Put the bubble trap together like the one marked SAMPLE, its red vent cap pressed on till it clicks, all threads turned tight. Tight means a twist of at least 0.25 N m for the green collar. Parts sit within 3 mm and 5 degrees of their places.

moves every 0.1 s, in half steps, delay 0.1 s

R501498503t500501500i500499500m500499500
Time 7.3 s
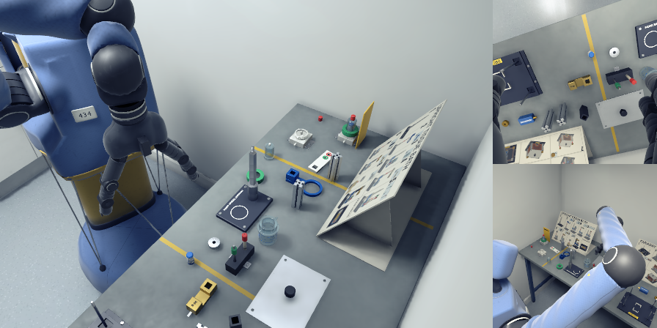C544 R449645386500600499583500556152t500408677i515590678m485590678e338550406

R507492505t500509500i500491500m500491500
R514482508500498500500t500512500i500488500m500488500
R525480513502496501500t500511499i500489499m500489499
R535486515500494500500t500508499i500490499m500490499
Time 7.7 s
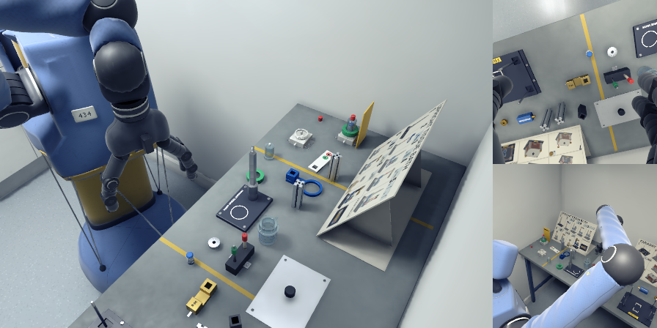C544 R451643387500600500582500557139t500418677i515580679m485580679e339550407

R535506515500490500500t500507500i500489500m500489500
R527524512500488500500t500506500i500488500m500488500
R518536508500486500500t500506500i500488500m500488500
R513540506500486500500t500507500i500488500m500488500e513516482
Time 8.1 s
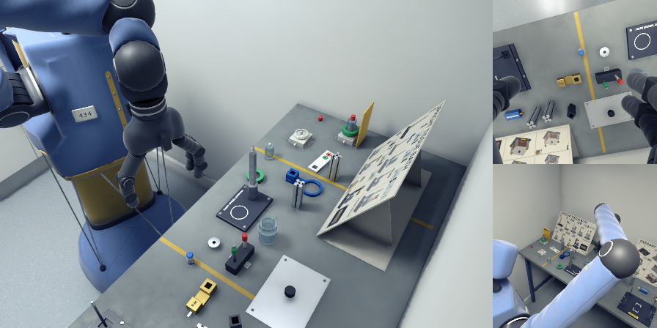C544 R457646389500600500578500563117t500427677i515567678m485567678e345550408

R508542506500486500500t500508500i500488500m500488500e508516482
R506542507500486500500t500508500i500488500m500488500e505518478
R506544507499486497500t500509500i500488500m500488500e506518476
R507542505499486497500t500509500i500488500m500488500
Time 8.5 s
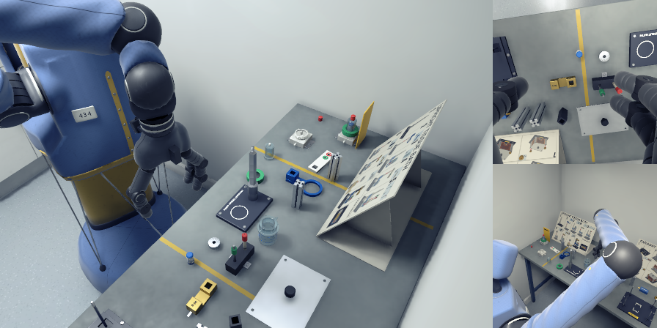C544 R459655389499600500571500570094t500436677i515552678m485552678e348553405

R505542504500486500500t500510500i500488500m500488500
R503542503500486500500t500510500i500488500m500488500
R503542503500486500500t500510500i500488500m500488500
R503542503501486498500t500511500i500488500m500488500
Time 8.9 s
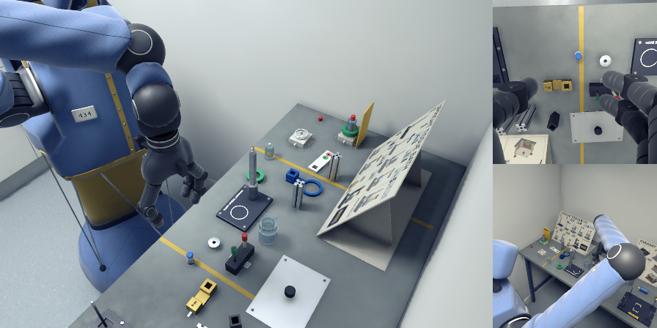C544 R460665390500600500562500578065t500449677i515537678m485537678e350557400

R502544505500486500500t500512500i500488500m500488500
R503544503498486499500t500512500i500495500m500495500e509516484
R503542503498486499500t500512500i500495500m500495500e510514487
R500542504500486500500t500512500e507518484
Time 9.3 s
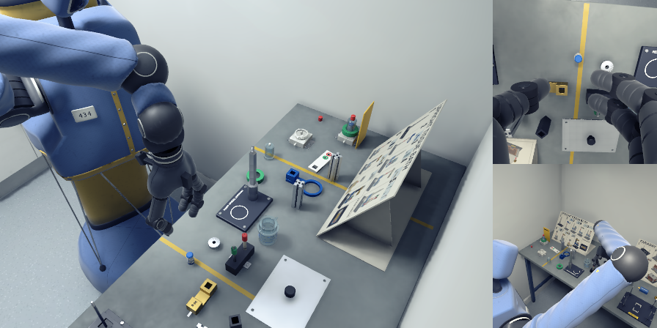C544 R461675390500600500554500584041t500463677i515527678m485527678e351560397

R500542504500486500500t500501500i500498500m500498500e508520482
R501542503500486500500t500508498i500492498m500492498e510520483
R501542503501486498500t500505500i500499500m500499500e510520483
R501544503501486498500t500508498i500496499m500496499
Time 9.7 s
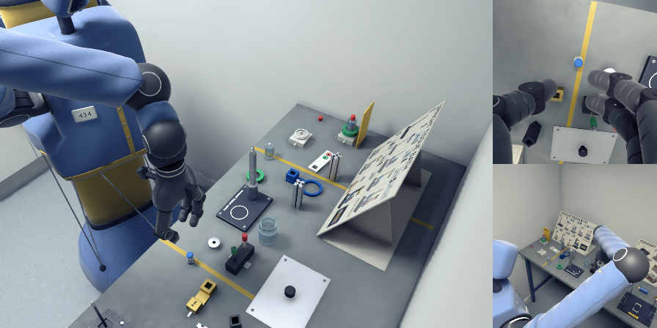C544 R461684390500600500545500589027t500472676i515521677m485521677e353564394

R501542503500486500500t500515495i500491497m500491497
R501542503500488500500t500500501i500503501m500503501
R500542504498490499500
R501544503498494499500t500493503
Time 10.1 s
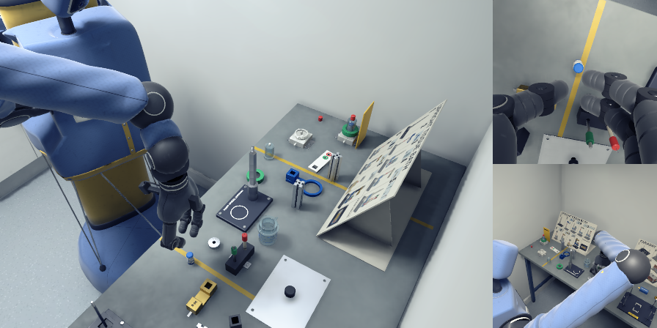C544 R461693390500600500538500593018t500479675i515519677m485519677e355567392

R501540503500496500500
R501534503i500501500m500501500e512518488
R500522504
hold
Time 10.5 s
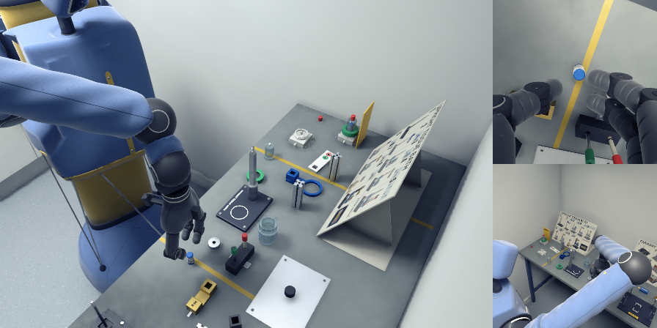C544 R461702390500600500535500594027t500474677i515524678m485524678e358571389

R501498503
hold
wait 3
R500494504
hold
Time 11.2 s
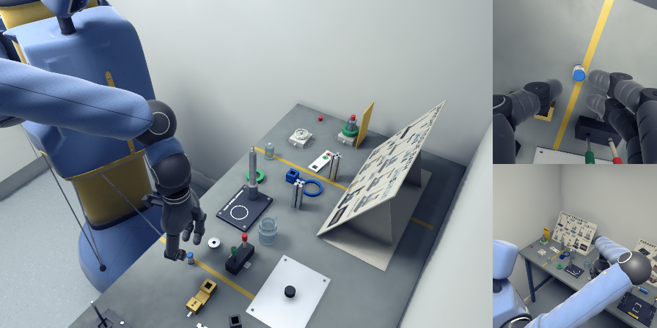C544 R461702390500600500535500594027t500474677i515524678m485524678e358571388

hold
hold
R500516504i500499500m500499500
R502534505t500506498i500495498m500495498
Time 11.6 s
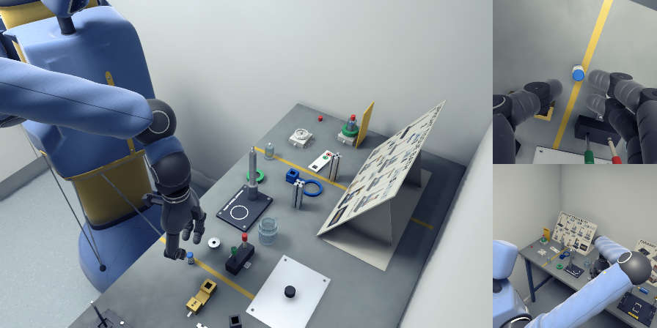C544 R461701390500600500535500594027t500474677i515524678m485524678e358571389

R502552505t500503500i500497500m500497500
R500556504t500508497i500494498m500494498
R498548504t500500501i500500501m500500501e516526483
R501532503t500506499i500495499m500495499
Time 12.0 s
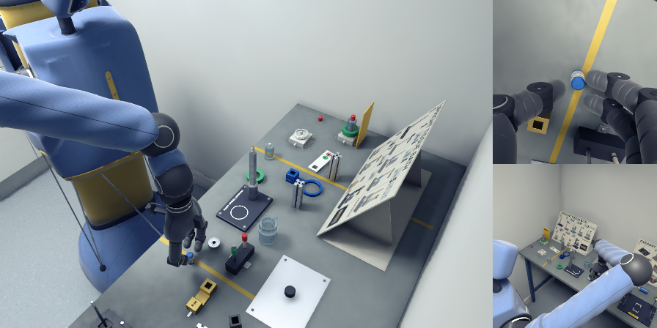C544 R461711391500600500535500594019t500479676i515521677m485521677e361576385

R500514504t500496502i500502501m500502501
Rt500497501
Rt500496501
R502498501
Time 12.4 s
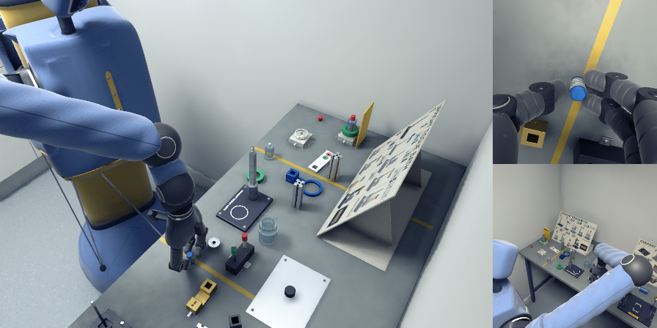C544 R461716391500600500535500594020t500478676i515520678m485520678e362578384

hold
R501498503
Rt500504500i500496500m500496500
hold
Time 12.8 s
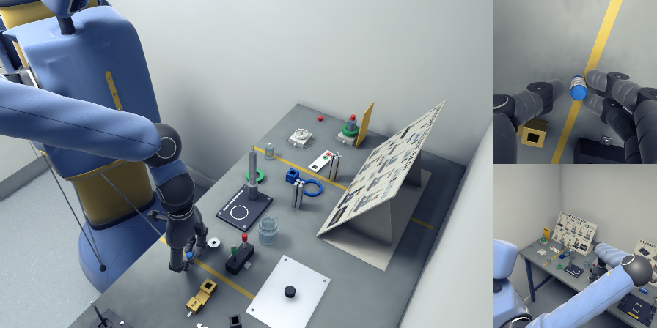C544 R461716391500600500535500594021t500478676i515521678m485521678e362578384

Rt500504500i500495500m500495500
Rt500504500i500495500m500495500
Rt500504500i500495500m500495500
Rt500504500i500495500m500495500
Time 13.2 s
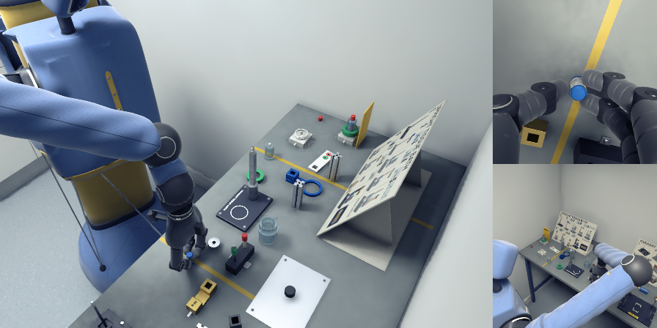C544 R461716391500600500535500594010t500483676i515515678m485515678e362578384

Rt500499500i500499500m500495500
Rt500501499i500499499m500499499
Rt500504498i500497498m500498498
Ri500498499m500500499
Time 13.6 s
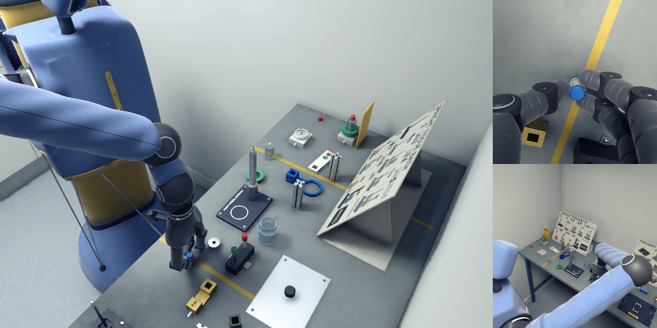C544 R461716391500600500535500594008t500483677i515514678m485512678e362578384

Rt500504499
Rt500503499
hold
hold
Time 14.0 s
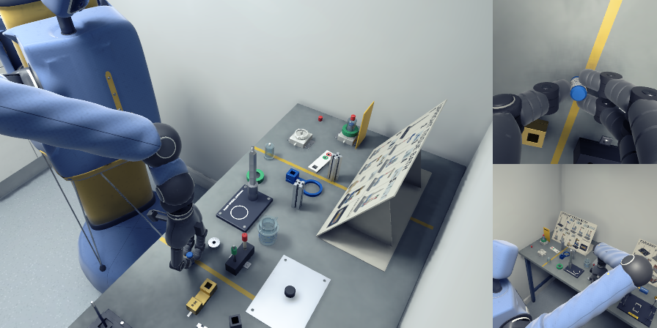C544 R461716391500600500535500594007t500484676i515514678m485513678e362578384

R501482503
R501464503
R501440503
R501424503e481464524
R501406503e476454533
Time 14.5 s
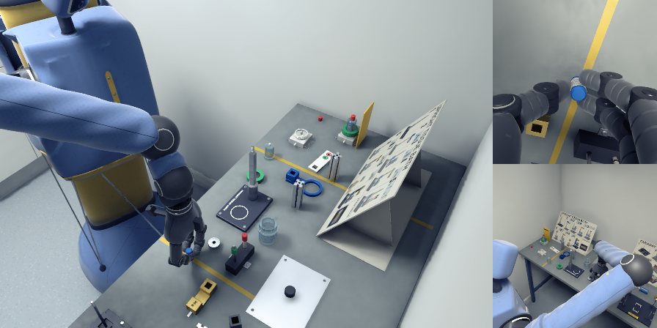C544 R461707391500600500535500594007t500484676i515514678m485513678e359573387

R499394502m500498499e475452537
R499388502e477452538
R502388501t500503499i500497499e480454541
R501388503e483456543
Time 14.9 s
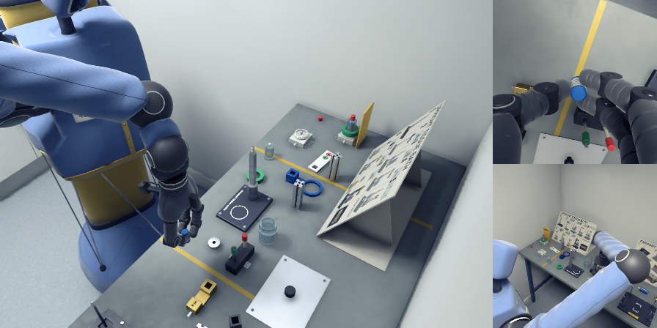C544 R461686391500600500535500594006t500484676i515514678m485513677e353562395

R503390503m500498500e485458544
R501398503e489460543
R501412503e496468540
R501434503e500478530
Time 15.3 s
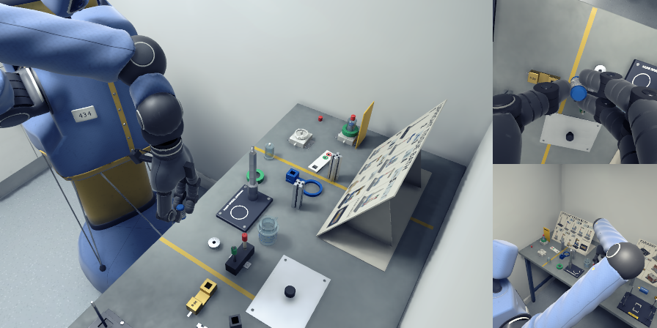C544 R461666391500600500535500594006t500484676i515514678m485513678e350555403

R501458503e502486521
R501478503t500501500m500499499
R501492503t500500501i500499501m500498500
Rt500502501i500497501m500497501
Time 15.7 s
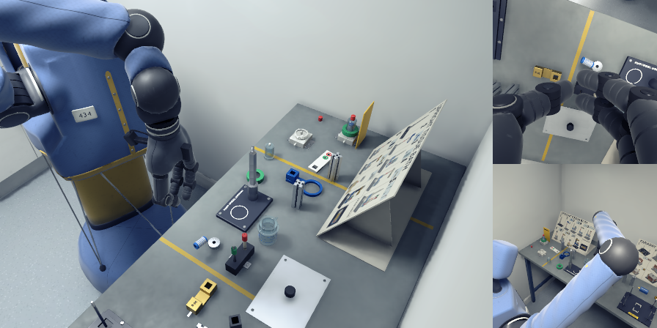C544 R461657391500600500535500594002t500487675i515511677m485511677e349551408

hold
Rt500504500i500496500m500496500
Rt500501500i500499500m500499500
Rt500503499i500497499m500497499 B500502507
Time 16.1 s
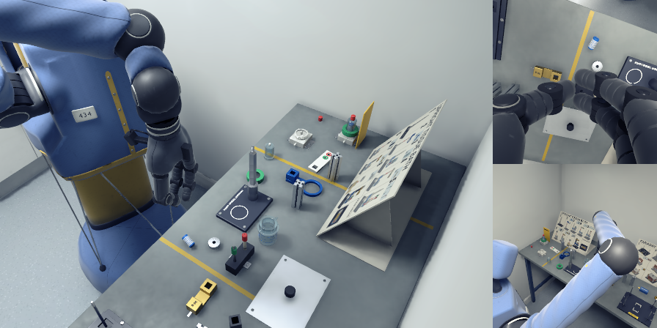C544 R461657391500600500535500594000t500489676i515509678m485508678e350551408

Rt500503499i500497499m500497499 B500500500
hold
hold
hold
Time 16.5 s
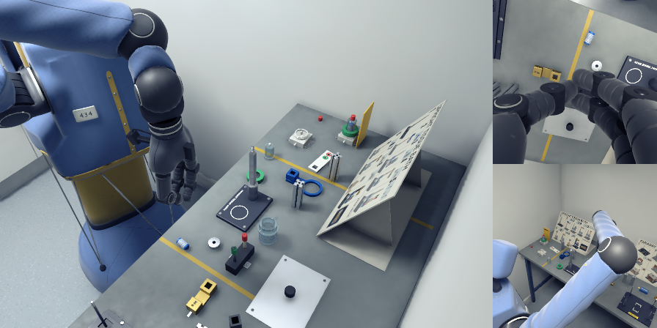C544 R461657391500600500535500594000t500492676i515506677m485506678e350551408

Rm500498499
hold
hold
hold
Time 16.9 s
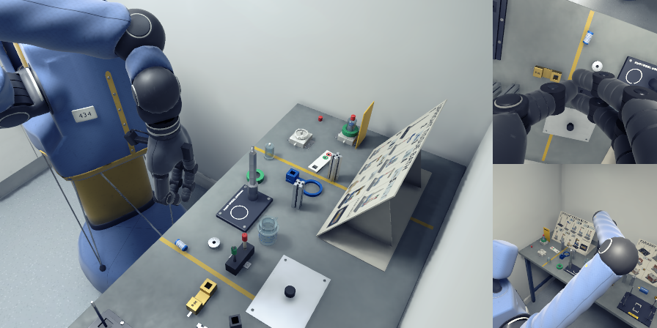C544 R461657391500600500535500594000t500492676i515506677m485506677e350551408

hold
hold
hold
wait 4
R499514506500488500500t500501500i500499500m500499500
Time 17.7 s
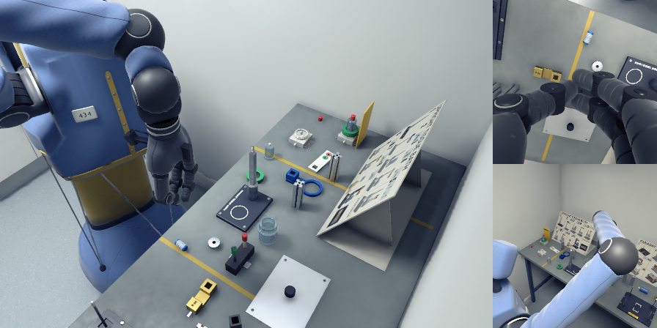C544 R461657391500600500535500594000t500492676i515506677m485506677e350551408

R498528510500474500500t500494500i500506500m500506500
R497536512500452500500t500486501i500515501m500515501
R498532510500436500500t500482501i500519501m500519501
R498530510501426498500e502512486
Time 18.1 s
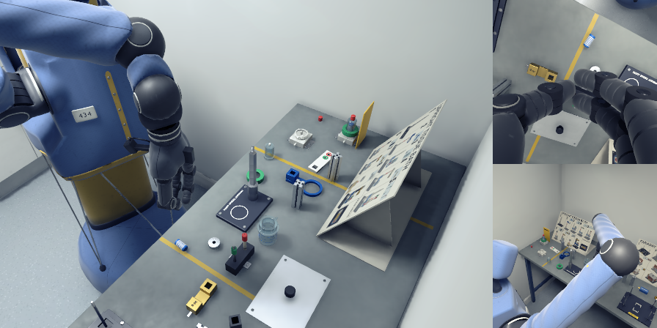C544 R461663392499600500511500599009t500483676i515514678m485514678e350552407

R498528510501424498500i500508500m500508500e501514483
R498530510501424498500
R498528510498426499500e505508489
R498526510498426499500e504514480
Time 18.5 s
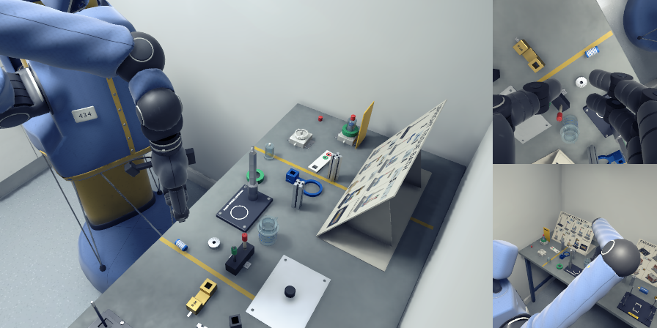C544 R460669393500600501458499591030t500473677i515525678m485525678e351553405

R498528510501424498500e504510486
R498528510501424498500e506506496
R498528510500426500500e505516483
R498528510500426500500e506518481
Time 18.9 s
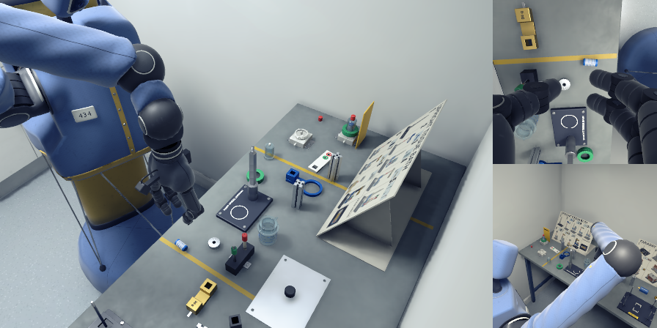C544 R460675394500600500421500561030t500473677i515526678m485525678e351554404

R499530508501424498500e508508492
R498526510501424498500e505510489
R498524510500426500500e504518480
R498528510500426500500
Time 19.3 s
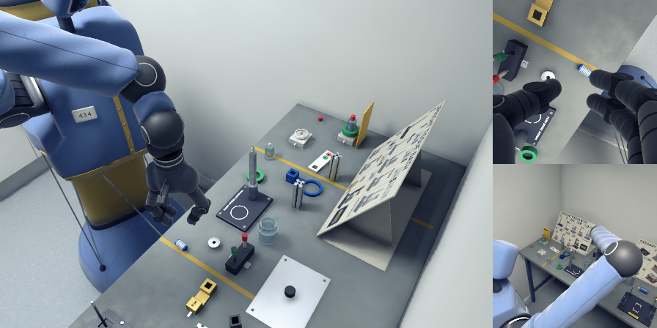C544 R459681396500600500401500511030t500473677i515526678m485525678e352556402

R499530508501424498500
R498528510501424498500e507508490
R496528509498426499500e507518479
R498528510498426499500e510514487
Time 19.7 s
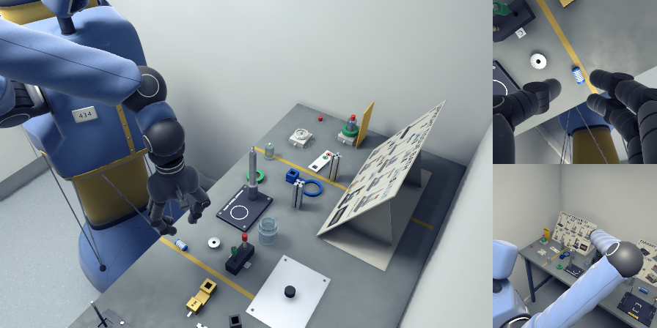C544 R458688397500600500412500452030t500473677i515526678m485525678e354559399

R498530510501426498500e507518484
R498530510501426498500e506524476
R498534510500430500500e511520481
R498536510500450500500e516514489
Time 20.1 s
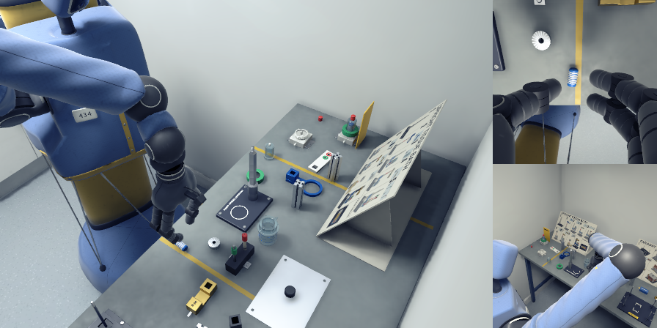C544 R458694399500600500443500418030t500473677i515526678m485525678e355561397

R499532513500472500500
R499518508
R498504504
R499498502
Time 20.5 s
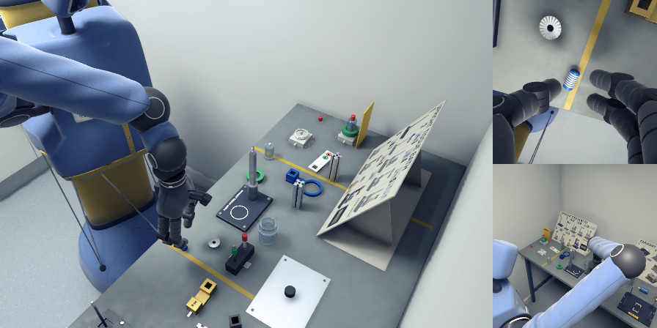C544 R458701400499600500466500406030t500473677i515526678m485525678e358563396

hold
R501500503
R502514505
R501530507
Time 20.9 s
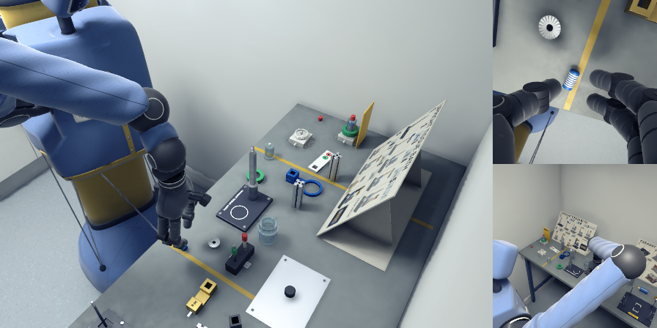C544 R457701400500600500465500406030t500473677i515526678m485525678e357564396

R499548506
R499556506e516544463
R499552506e513556451
R498540504e509546460
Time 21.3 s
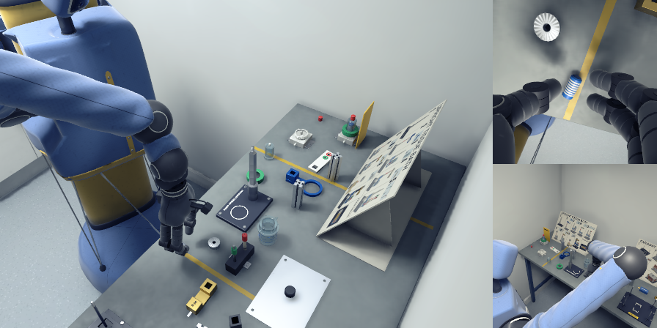C544 R457710401500600500465500406030t500473677i515526678m485525678e361569391

R499530502
R500522504
R500512504
hold
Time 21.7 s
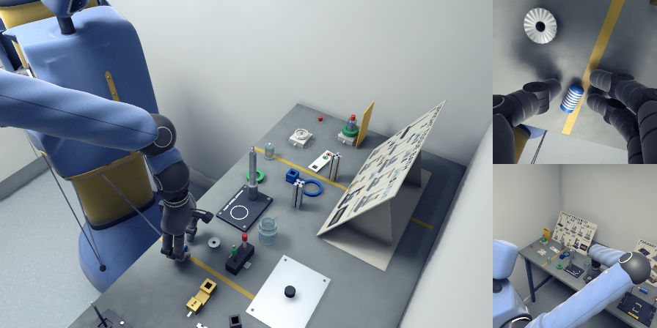C544 R457718401500600500465500406030t500473677i515526678m485525678e363576386

hold
Rt500505500i500496500m500496500
Rm500495500
Rt500505500i500495500
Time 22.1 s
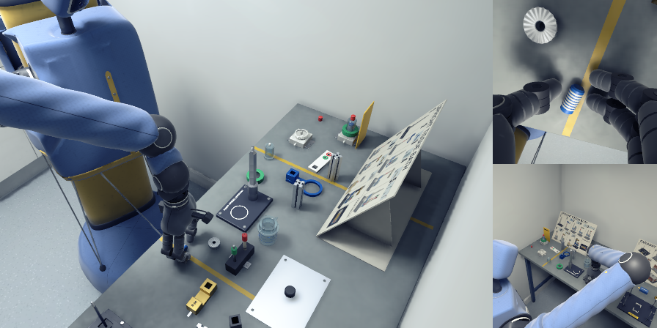C544 R457718401500600500465500406027t500475677i515524678m485524678e363576386

Rt500505500i500495500m500495500
Rt500505500i500496500m500495500
Rt500505500i500496500m500495500
Rt500505500i500496500m500495500
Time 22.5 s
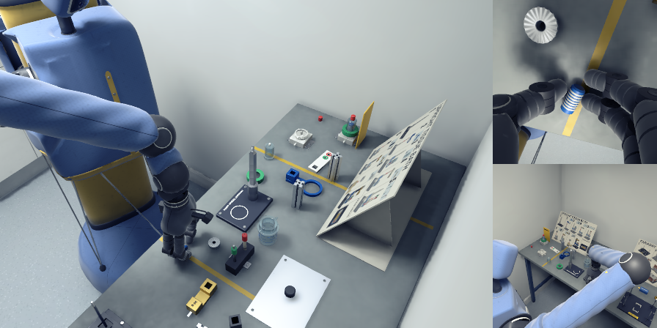C544 R457718401500600500465500406016t500480677i515519678m485518678e363576386

Rt500505500i500496500m500495500
Rt500501500i500496500m500499500
Ri500495500
Rm500500499
